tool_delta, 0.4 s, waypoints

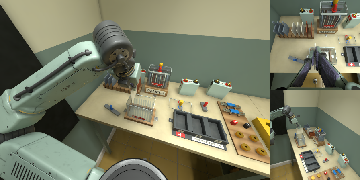R -7 279 345, 16 85 51, 95 0 -30, 3. Base. Head -2 42. Camera 497, 0 67 74, 100 0 0

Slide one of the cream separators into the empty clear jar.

R471500558501489501497 B500500500
